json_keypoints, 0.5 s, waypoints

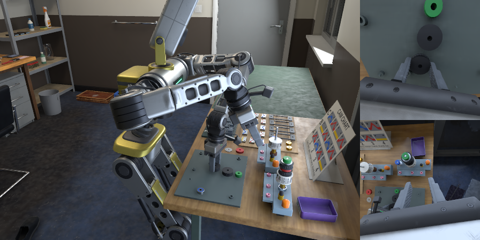R 448 -252 279, 45 12 -88, 26 -97 0, 38. L 286 -63 23, 0 0 -100, -24 -97 0, 41. Base. Camera 472 -1044 703, -29 86 -43, 95 32 -2
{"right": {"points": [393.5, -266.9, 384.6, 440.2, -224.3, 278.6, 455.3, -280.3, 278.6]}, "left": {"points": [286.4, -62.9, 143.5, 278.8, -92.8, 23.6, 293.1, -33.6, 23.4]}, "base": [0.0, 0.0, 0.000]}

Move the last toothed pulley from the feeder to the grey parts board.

{"right": {"points": [393.3, -266.7, 384.7, 439.9, -224.2, 278.6, 455.1, -280.2, 278.7]}, "left": {"points": [286.2, -63.6, 142.1, 277.6, -98.8, 22.0, 294.3, -27.8, 22.2]}}
